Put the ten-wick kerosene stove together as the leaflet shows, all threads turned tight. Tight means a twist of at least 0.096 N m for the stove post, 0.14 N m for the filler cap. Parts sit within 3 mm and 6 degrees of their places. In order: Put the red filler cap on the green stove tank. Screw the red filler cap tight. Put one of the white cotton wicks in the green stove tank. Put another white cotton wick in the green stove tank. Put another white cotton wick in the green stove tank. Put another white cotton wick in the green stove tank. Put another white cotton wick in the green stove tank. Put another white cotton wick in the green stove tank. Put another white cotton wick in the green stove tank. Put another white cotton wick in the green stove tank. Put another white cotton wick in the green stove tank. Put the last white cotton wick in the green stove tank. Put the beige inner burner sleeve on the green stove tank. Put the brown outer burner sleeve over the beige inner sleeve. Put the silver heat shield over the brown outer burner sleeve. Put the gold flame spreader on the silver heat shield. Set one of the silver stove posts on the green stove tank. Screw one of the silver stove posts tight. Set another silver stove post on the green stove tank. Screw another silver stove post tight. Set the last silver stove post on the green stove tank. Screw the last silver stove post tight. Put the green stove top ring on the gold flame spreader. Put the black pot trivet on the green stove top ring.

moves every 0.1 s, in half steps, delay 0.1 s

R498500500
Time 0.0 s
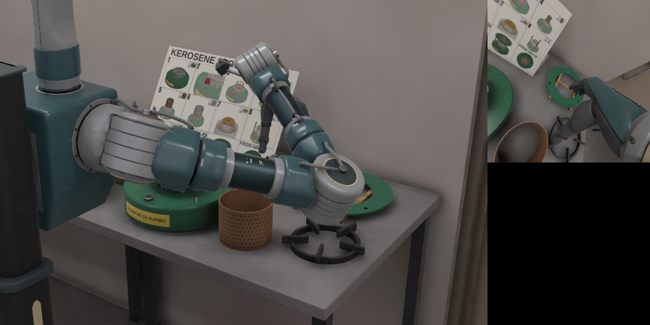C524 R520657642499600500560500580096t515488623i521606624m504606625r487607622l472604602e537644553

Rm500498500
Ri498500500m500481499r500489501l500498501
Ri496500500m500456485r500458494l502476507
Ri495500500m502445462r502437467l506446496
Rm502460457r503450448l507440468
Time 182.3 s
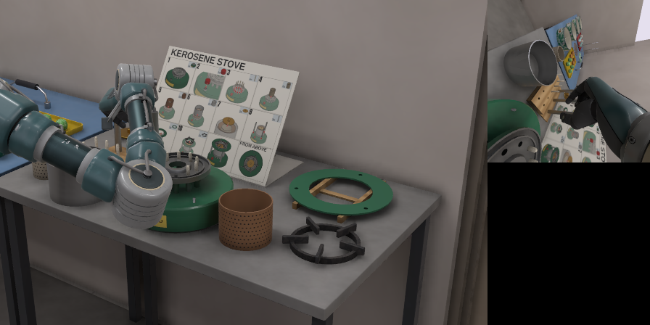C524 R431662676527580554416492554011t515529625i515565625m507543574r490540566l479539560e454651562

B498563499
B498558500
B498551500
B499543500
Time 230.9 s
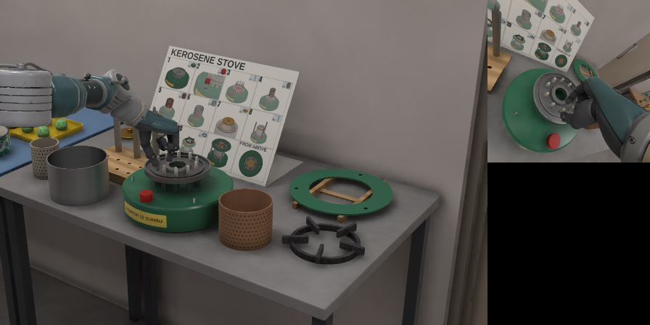C524 R456672651508599506584490553010t515530625i515565626m506544571r490541562l479539558e407605557

Rm500500502r499500502
Rm500500502r500500502
Ri500499499m500500502
R498502502m500500502r500499501
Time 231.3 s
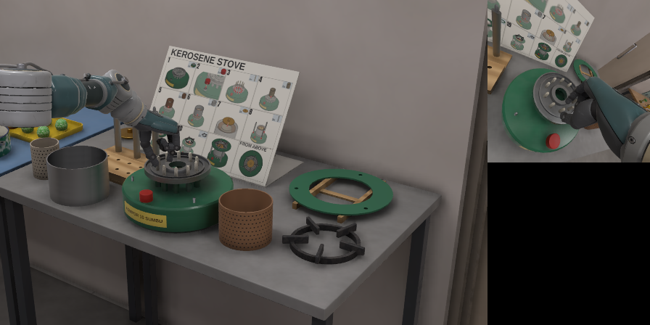C524 R456672651508599506584490553010t515530625i515565626m506543573r490541565l478539560e407605557

Rr500499501
R498502500
hold
hold
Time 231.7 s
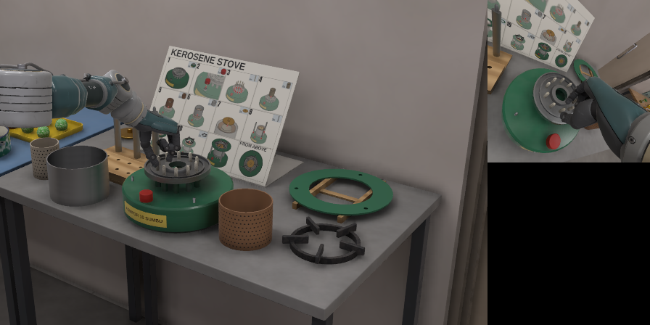C524 R456673651508599506584490553009t515530625i515564625m506543574r490540566l478539560e407605557

Rt500498500i499504501m500500501
Rt500483502i499521500m499502508r500499505l501500501
Rt500459498i499539496m497526534r498509529l501498514
Rt500445486i502552485m496565538r496544548l497520540
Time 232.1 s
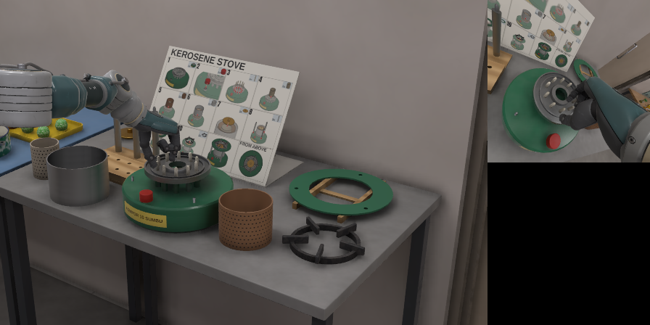C524 R456673651508599506584490553040t515511626i514585625m505548589r490540576l479538564e407605557

Rt499455483i505544482m498579521r496580534l492562539
Rt498474484i506525486m500556500r498575510l489584507
Rt501490492i504510493m502525494r502541493l491563484
Rt501495496i502503498m501510496r502517492l499524484
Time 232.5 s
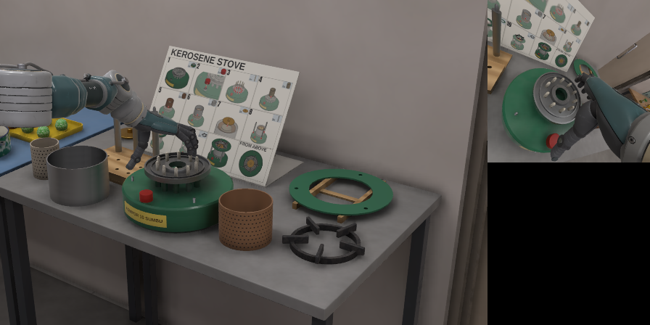C524 R456673651508599506584490553096t514466608i520628608m504625611r486622610l468618592e407605557

Rt501498497r501509495l501508491
R494496504500498500500t500506505i500495504m500496504r500498504l504494506
R488486508500494500500t500512509i500489509m500488510r500490509l503492508
R473480517500488500500i500488509m500488509r500488509l502490510
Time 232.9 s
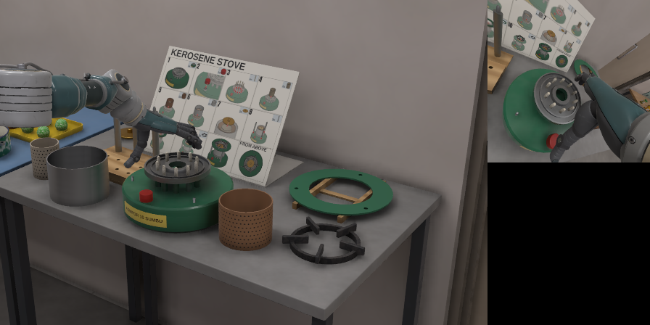C524 R455671652508599506583490555096t515470612i521624611m504624614r487623611l471617592e407604557

R453480530498482500500t500509506i500489509m500488509r500487508l501490508
R432486543498474500500i500489507m500488507r500488507l500489508
R418494555496466500500t500504502i500488507m500488505r500489505l500490507
R412498559496462502500t500503502i500487506m500487503r500489503
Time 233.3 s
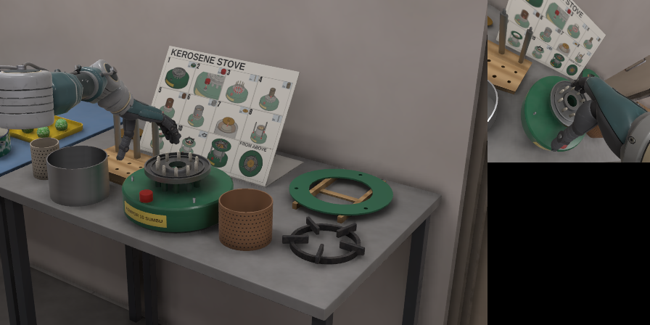C524 R442668660507600506571491570096t515479618i521610622m504608624r487608621l472605602e408607559

R410502561496462502500t500505503i500489503m500496501r500497501
R410504561498462502500t500508504i500496501m500497500r500495500l500498501
R410508561498462502500t500508504i500498500m500497500r500497500l500497501
R410508559498462502500t500507502m500499500l500498501
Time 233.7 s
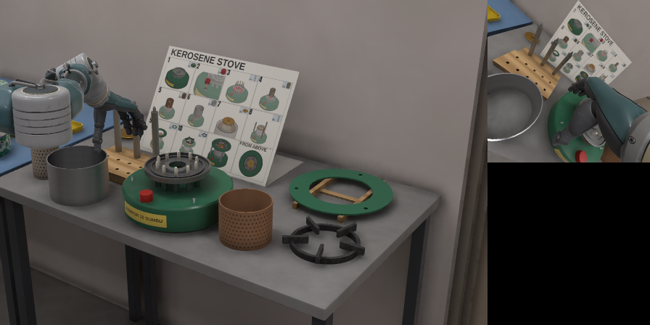C524 R423669673504600505549493587096t515487622i521601625m504601625r488600621l472600604e415619566

R412510561498464502500t500503501i500496501m500498501
R412510559496464502500t500499500i500499500m500499500l500505497
R414510559496464500500t500503501l500502499e525572581
R416510557498464500500t500505501l500498501
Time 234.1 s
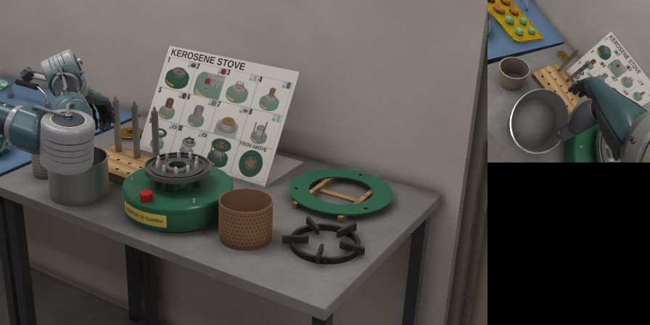C524 R404670686502600503523496597094t515490623i521599626m504599625r488600622l472603603e421636582

R418510555498466502500l500497502
R420512553498466502500
R422512553498468502500
R424512551498470502500
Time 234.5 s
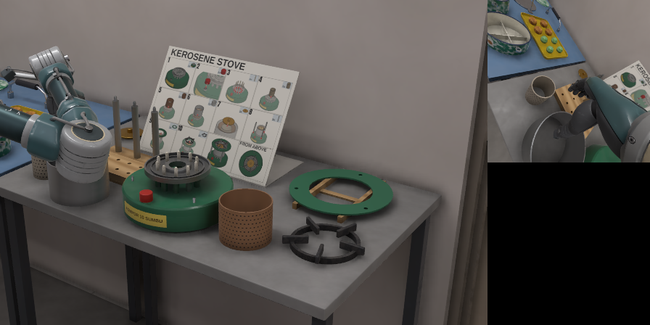C524 R387673698501600502498498600090t515494624i521599625m504599625r488600622l472600605e423648601

R428512547498470500500
R440514538498476500500
R457516528500482502500
R473518517500490502500
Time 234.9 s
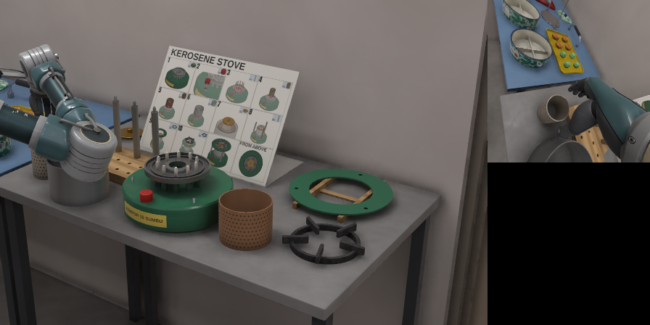C524 R374675707500600500480500598090t515494624i521599625m504599625r488600622l472600605e421654615

R488520506500496500500
R496518500
hold
hold
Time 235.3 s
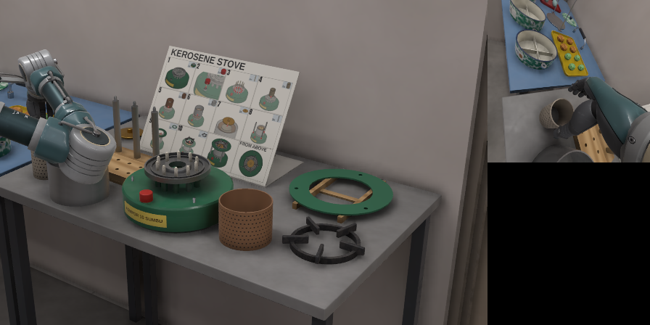C524 R373678707500600500478500598090t515494624i521599625m504599625r488600622l472600605e420655616

hold
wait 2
R500512500
R502526500
R502540500
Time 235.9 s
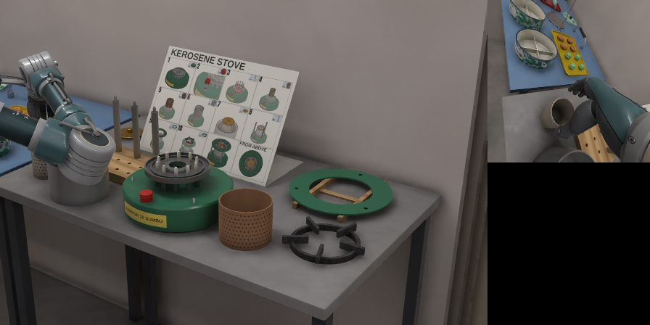C524 R373681707500600500478500598090t515494624i521599625m504599625r488600622l472600605e420656615

R500548500
R498542500
R498530500
R498514500
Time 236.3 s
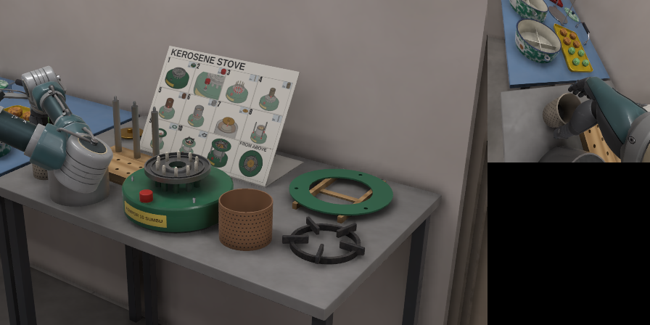C524 R374689708500600500478500598090t515494624i521599625m504599625r488600622l472600605e418659612

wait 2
Rt500503500i500497500m500497500r500497500l500498501
Rt500505500i500495500m500495500r500495500l500496502
Rt500505500i500495500m500495500r500495500
Rt500505500i500495500m500495500r500495500l501496502
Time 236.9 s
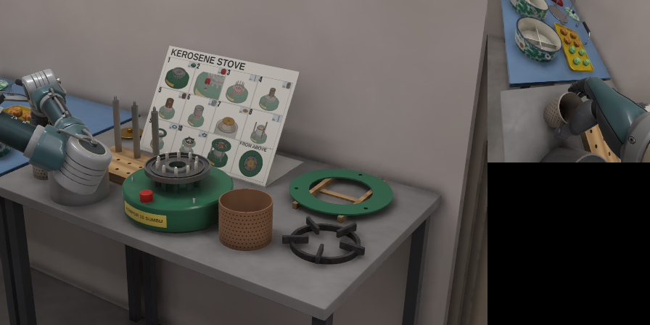C524 R374690707500600500478500598082t515498624i521595625m504595625r488596622l472597606e418659612

Rt500505500i500495500m500495500r500495500l501496502
Rt500505500i501495500m500495500r500495500l500496502
Rt500505500i501495500m500495500r500495500l500496502
Rt500505500i500495500m500495500r500495500l500495501
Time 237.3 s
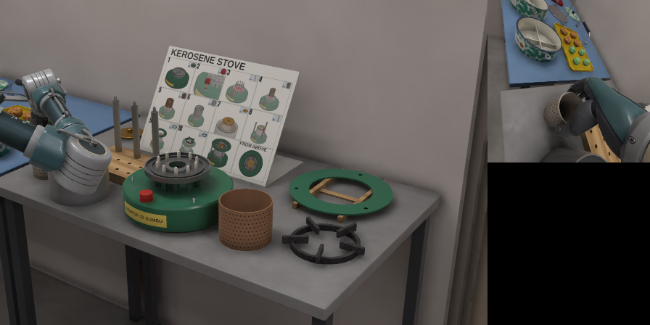C524 R374690707500600500478500598070t515504624i521589625m504589625r488590622l472592608e418659612

Rt500504500i500495500m500495500r500495500l500495501
Rt501500500i500499500m499500500r500495500l500497500
Rt500505500i500498500m500499500r500496500l499499499
Rt500510500i500497500l499501498
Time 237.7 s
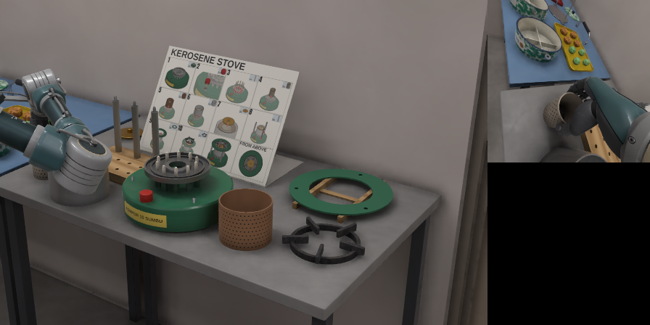C524 R374690707500600500478500598067t515505624i521586625m504587625r488584622l473582611e418659612

Rt500513500i500495500m500497500
hold
Rt500512500i499493500m500495500r500498500l500500499
hold
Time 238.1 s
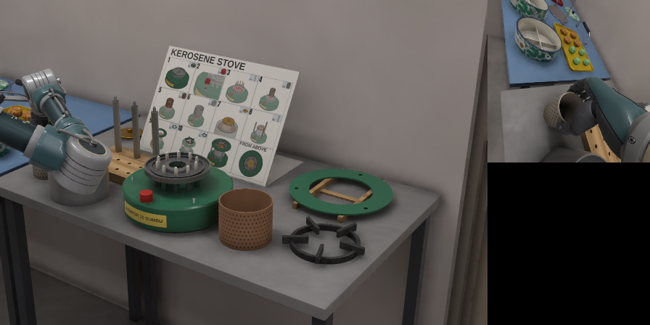C524 R374690707500600500478500598064t515507625i521586625m504587625r488582622l472583609e418659612

hold
R498486500i500493500
R498468500
R500442498
R506422494500502500500
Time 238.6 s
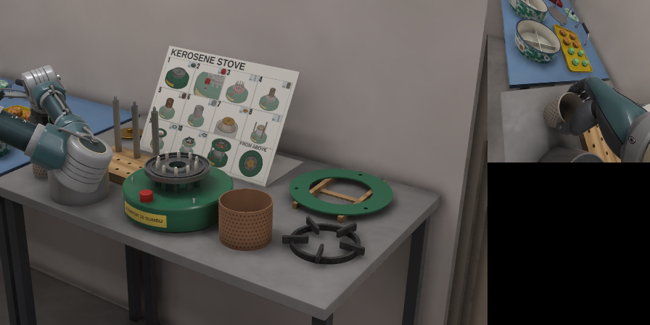C524 R374685707500600500478500598064t515507625i521585625m504587626r488582622l473582609e419657614

R516408491500504500500
R527402485500506500500
R539406478500510498500
R553414470498514498500
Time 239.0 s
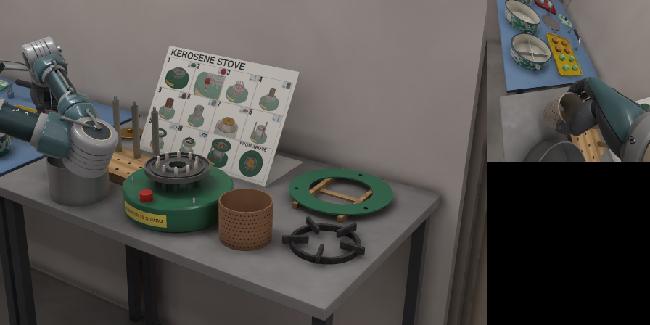C524 R379665705500600501482499598064t515507625i521585625m504587626r488582622l473582609e423647614

R565428465498516500500
R576442459500518500500
R584458453500520500500e505458420
R590472451500520500500e497460416
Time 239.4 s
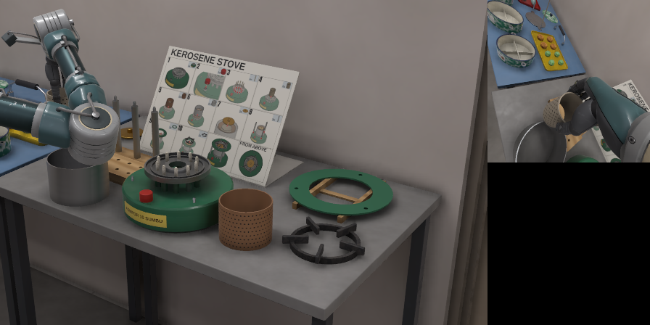C524 R394650697500600500494499600064t515507625i521585625m504587626r488582622l473582609e426638602

R592484452500520500500
R592494452498522498500
R592500450498522498500t499512499
R592506450500522500500
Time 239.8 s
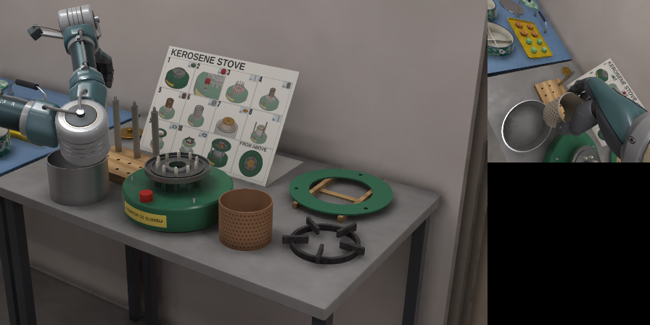C524 R415647686500600500510500600064t515507625i521585625m504587626r488582622l473582609e423631584

R590508451500522498500
R588508453500520498500
R584508455500520498500
R582508455500520500500
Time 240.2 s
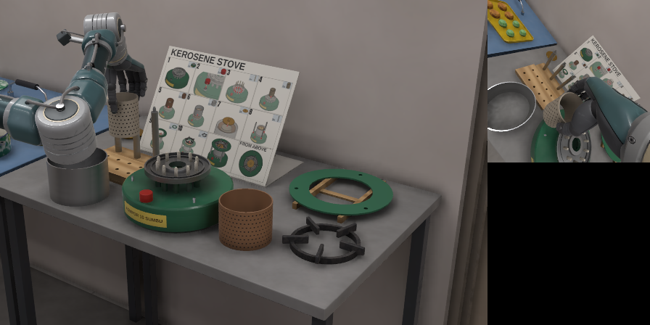C524 R435648675500600500525500597064t514507624i521585625m504587626r488582622l473582609e418623572

R580508459500518500500
R578510461500518500500
R572510463500518498500
R565512465498516498500
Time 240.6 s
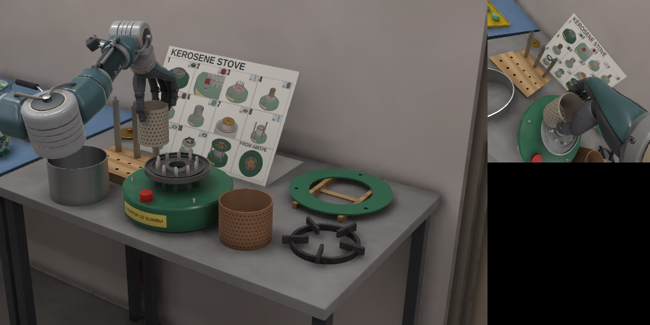C524 R452651666500600500539500592064t514507624i521585625m504587626r488582622l473582609e416619567

R549514472498512498500
R533516481500508498500
R514518491
R502520498
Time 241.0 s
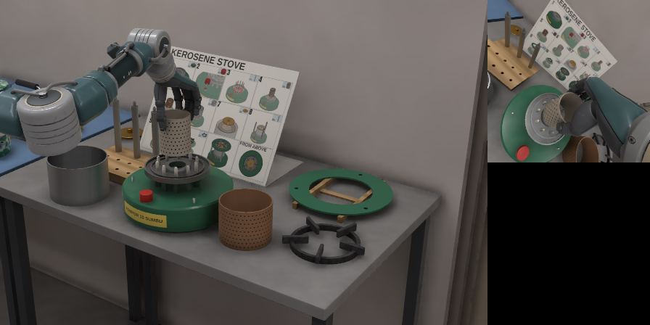C524 R463654661500600500546500589064t514507624i521585625m504587626r488582622l473582609e415618566

R496514502500500500500
hold
hold
hold
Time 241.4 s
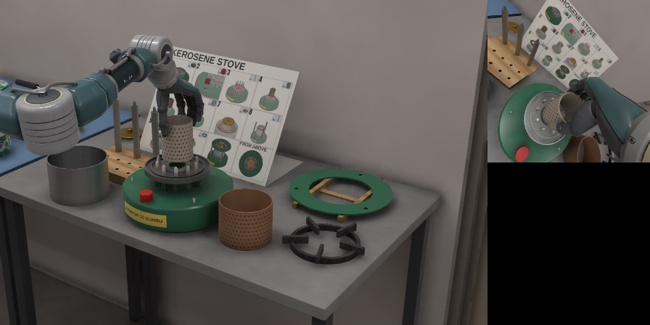C524 R463656661500600500546500589064t514507624i521585625m504587626r488582622l473582609e415618566

hold
R496502500
R496506502502500500500
R496510502
R496510500
R496510500
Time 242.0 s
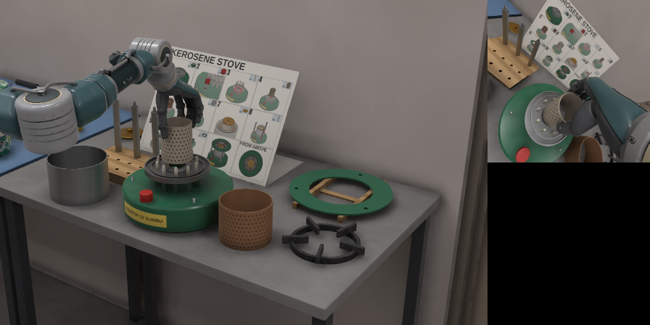C524 R462658661500600501546499589064t514507624i521585625m504587626r488582622l473582609e414617565

R498510500
R498510502
R498510500
R498510500
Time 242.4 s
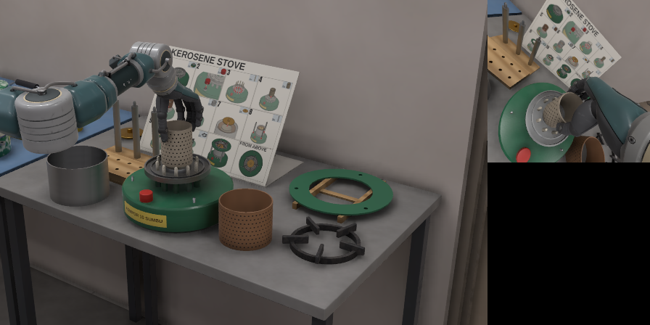C524 R462660661500600501546499589064t514507624i521585625m504587626r488582622l473582609e414617565

R498510500
R498510500
R496510500t501513500m501496499
R498510500
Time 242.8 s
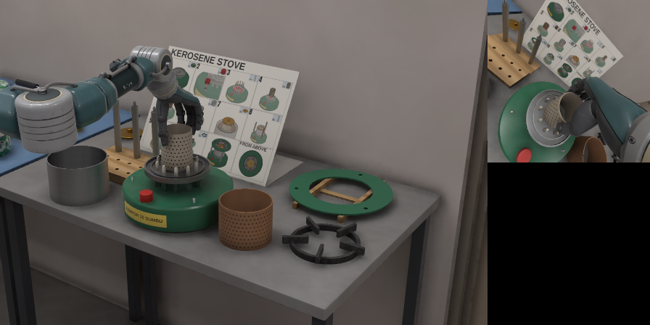C524 R462662661500600501546499589064t514507624i521585625m504587625r488582622l473582609e414617565

R498510500
R498510500
R496508500
R498500500
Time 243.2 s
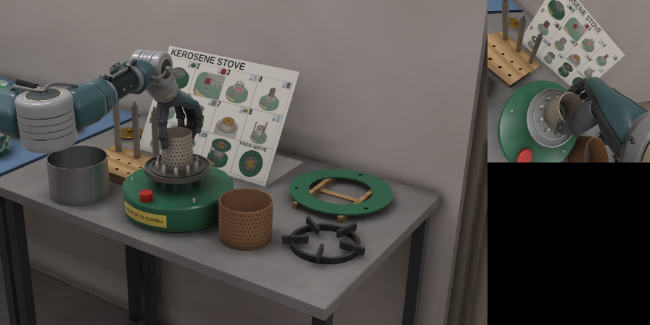C524 R462664661500600501546499589064t515507624i521585625m504587625r488582622l473582609e414617565

hold
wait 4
R496500502t500511500i499495500
R496498502t500504500i500498500m500498500r500499500
Rt500499500i500501500m500501500r500501500
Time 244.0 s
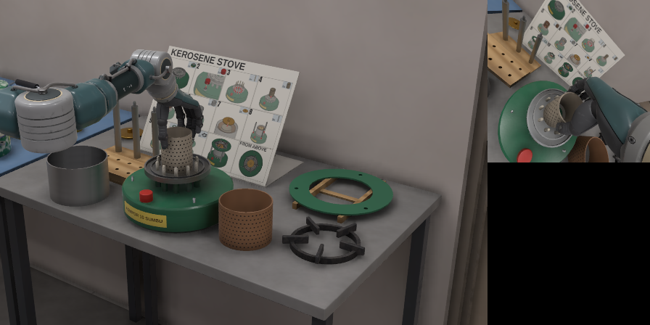C524 R462663661500600501546499589065t515507624i521585625m504587625r488582622l473582609e414617565

R498496500t500499500l500501500
R498484500t500499500i500502500m500502500r500502500l500503500
R498470498t500498500i500502500m500503500r500503500l500504500
R502460496500502500500t500496500i500505500m500505500r500506500l500505500
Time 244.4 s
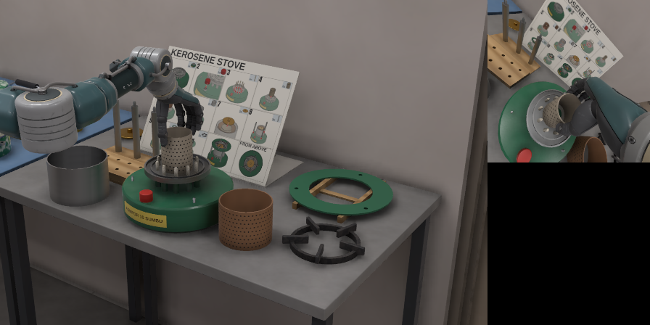C524 R462660661500600501546499589069t515505624i521587626m504590625r487584622l472586609e414617565

R508456490500504500500t500491500i500510500m500509500r500514500l501510498
R523472479500512500500t500487499i500513500m500513500r500518500l500513495
R539494464500522500500t500484497i500516497m500516498r500516499l500516492
R554516448500530500500t500484494i500516494m500517495r500517495l500515491
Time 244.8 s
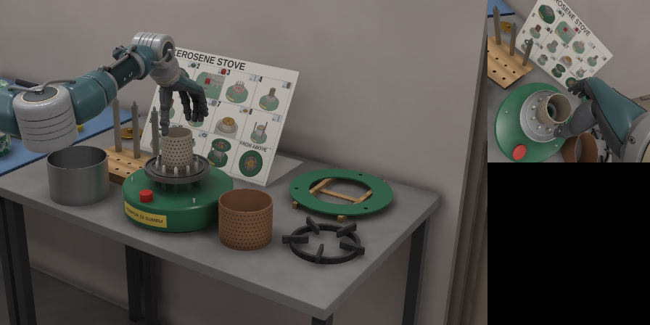C524 R468654656500600501554499584096t515491623i521603625m504604625r487603622l473599605e413616564

R562530438500536500500t500485492i500515491m500515492r500517492l499517488
R569538435498538500500t503487492i500513491m500512492r500511494
R571544435498538500500t500492495r500508495
R567546437500536500500m500503498r500504497
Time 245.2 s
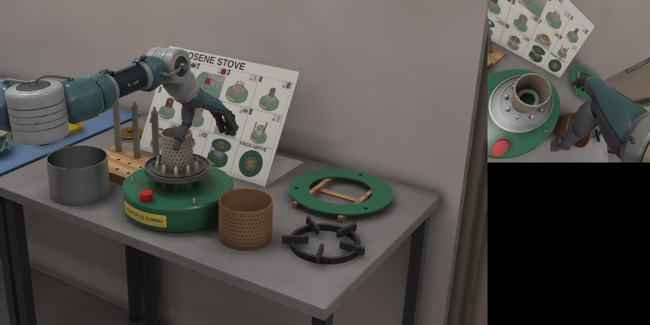C524 R482662642499600500575500566096t517474615i521620615m504621616r487619614l473612596e412612562

R564544438500536498500i500501500l499504497
R560544442500534498500
R554544448500530498500l499504496
R542538460498524500500l499503497
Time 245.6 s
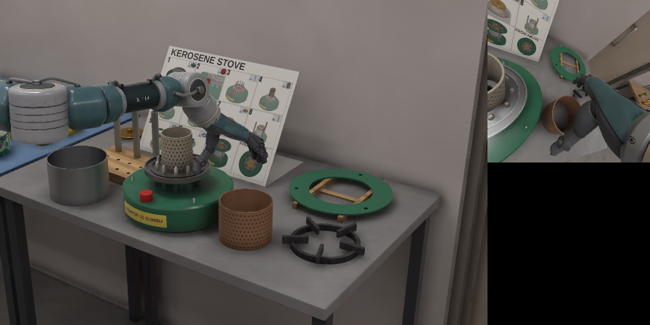C524 R496671630500600501589500546096t515473614i521621615m504621615r487622612l472616594e412614563

R529534471498516500500
R515528487
R502524496500502498500
R498514500l500502498
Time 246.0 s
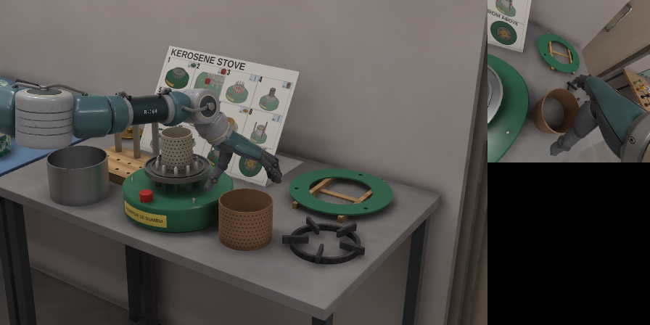C524 R500678626500600500592500539096t515473614i521621615m504621615r487622612l472616593e413616564

hold
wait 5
R496498502
hold
hold
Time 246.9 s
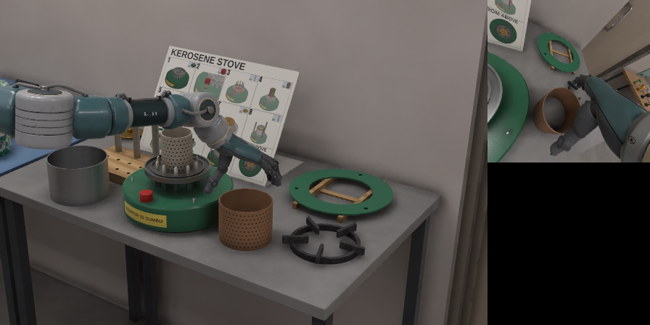C524 R500678626500600500592500539096t515473614i521621615m504621616r487622612l472616593e413616564

hold
R504512500
R508524502
R508538502498502500500
R506544502
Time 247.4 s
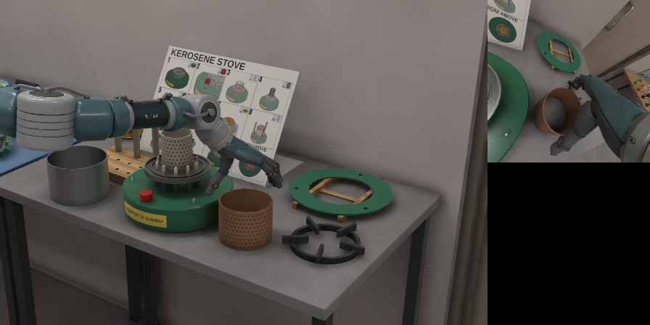C524 R501682626500600500592500539096t515473614i521621615m504621615r487622612l472616593e415619566

R502540502500500500500
R500528500
R498514500
hold
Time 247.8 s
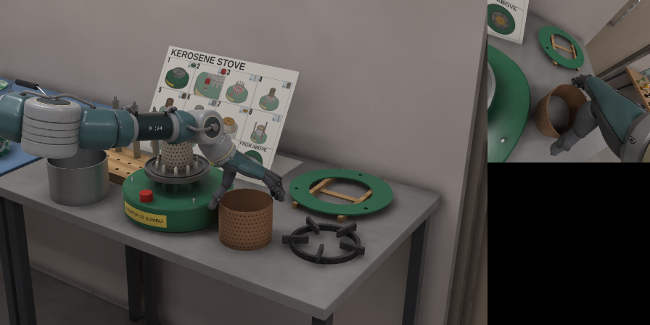C524 R502689626500600500592500539096t515473614i521621615m504621616r487622612l472616593e415622567

hold
hold
Rt500505503i500495504m500496504r500495504l500495504
hold
Ri500494504m500495504r500495504l500495504
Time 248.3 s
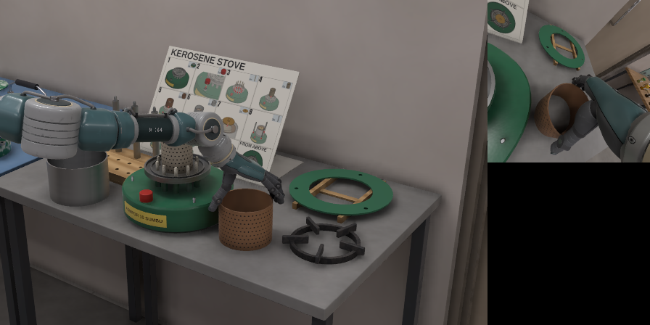C524 R502689626500600500592500539096t515476616i521617618m504619619r487618615l473610598e415622567

Rt500502501i500493504m500494503r500494503l499494504
Rt500502501i500493504m500494504r500494503l499493505
Rt500502501i500499500m500494503r500494503
Rt500504502m500494503r500496503l500496502
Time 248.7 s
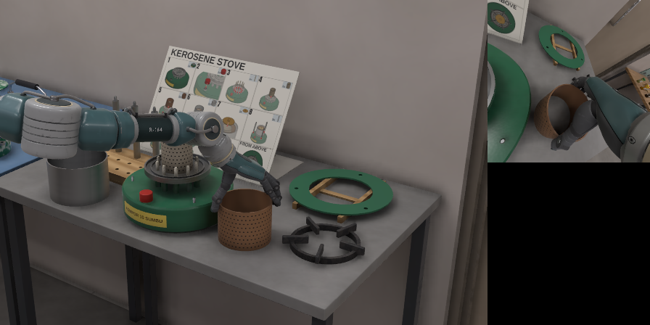C524 R502689626500600500592500539096t515479618i521612621m504612623r487611619l472602604e415622567

Rt500499500m500494503r500496502
Rm500495502r500495502l500501500
Rt500503501i500499500m500499499r500497501l500505498
Rt500510504i499497502m500500499
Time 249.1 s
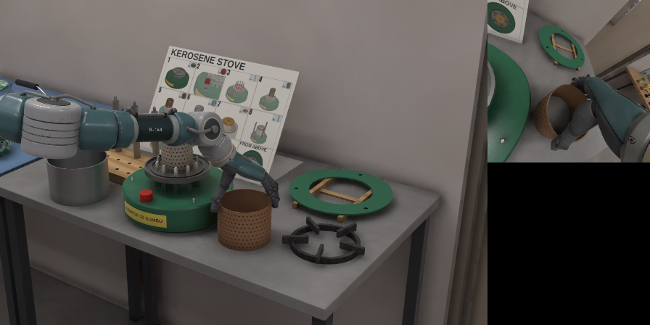C524 R502689626500600500592500539096t515478618i521613620m504608625r487606621l472602604e415622567

Rt500515504i499495502m500499499
Rt500510503m500496501r500497501
Rt499507502i500494502m500494501r500497501
Rt498505501r501496501
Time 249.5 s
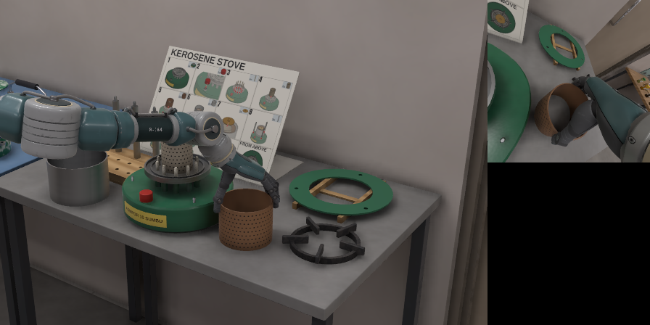C524 R502689626499600500592501539096t516485621i521612620m504611623r487608621l472604602e415622567

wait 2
R498486500
R498468500
R498442500t497504501
R496426502
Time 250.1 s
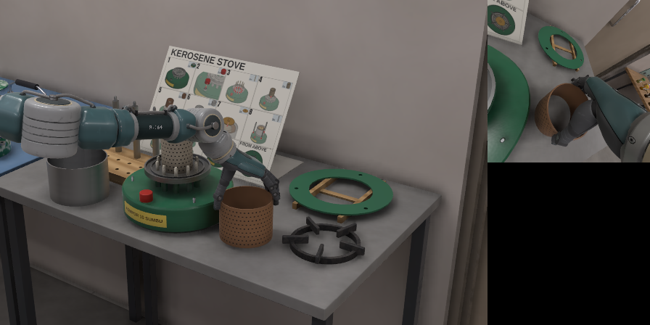C524 R502685626499600500592501539096t516485621i521612620m504611623r487608621l472604602e415620566

R494408504
R492400506
R488396510
R483398513500498500500
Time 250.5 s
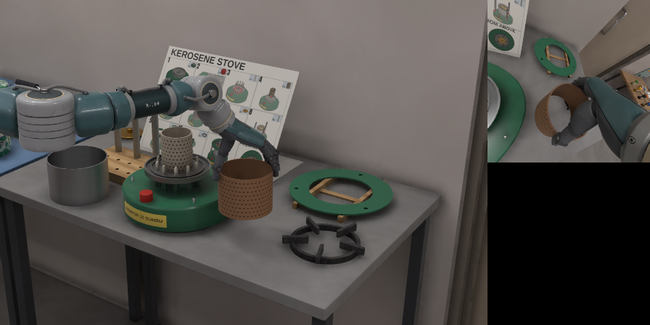C524 R501665627500600500592500539096t515484621i521612621m504611623r487608621l472604602e414617565

R479400517500496498500
R473404523t497504501r501496501
R463410531498496500500
R452420540498494500500
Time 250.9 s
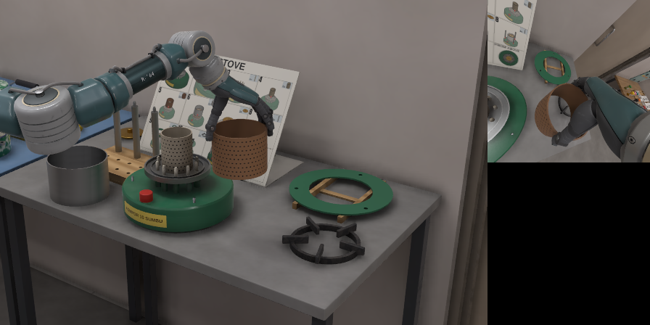C524 R496644631500600500591500540096t515484621i521611621m504611623r487608621l472604602e416619568

R440442552500492500500
R428466561500490500500
R423490565500490500500e508504510
R423504565500490502500e506502508
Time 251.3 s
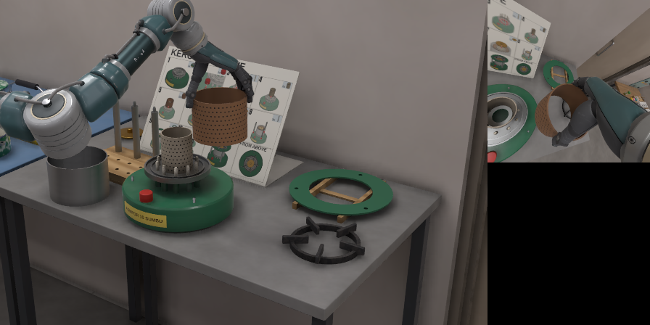C524 R483633643501600500589500546096t514484621i521611621m504610623r487608621l472604602e418622571

R427512563500492502500e506510512
R432514559500492500500t499505501m501493502r501495501
R440516552500492500500
R450516542502494500500
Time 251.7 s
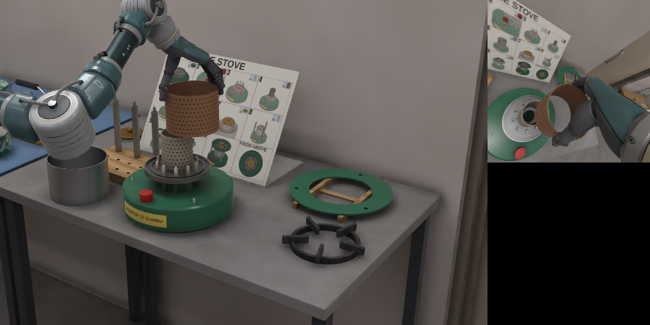C524 R468635657500600499586500552096t515484621i521611621m504610624r487607621l472604602e420624575

R469522527502496502500
R484530511
R492542504500498500500m500493501r501494502
R496552500
